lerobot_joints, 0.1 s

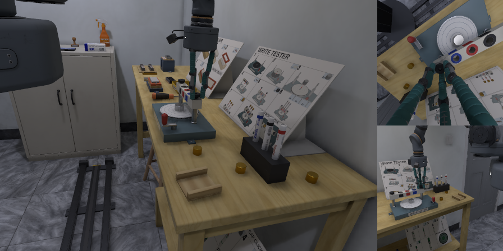R joints -26 42 48 100 -10 39 1, 574 -41 133, -1 0 -100, 46 89 0, 26. Torso joints 882. Base. Camera -30 -422 348, 76 50 -42, 58 -82 6
{"j1.pos": -25.8, "j2.pos": 42.1, "j3.pos": 48.0, "j4.pos": 99.6, "j5.pos": -9.9, "j6.pos": 38.5, "j7.pos": 1.2, "grip.pos": 21, "t1.pos": 882.4, "forward.pos": 0.0, "left.pos": 0.0, "turn_left.pos": 0.0}

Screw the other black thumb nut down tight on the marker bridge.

{"j1.pos": -29.1, "j2.pos": 46.1, "j3.pos": 48.5, "j4.pos": 98.0, "j5.pos": -10.1, "j6.pos": 39.2, "j7.pos": 27.7, "grip.pos": 17, "t1.pos": 882.6, "forward.pos": 0.1, "left.pos": 0.1, "turn_left.pos": 0.0}
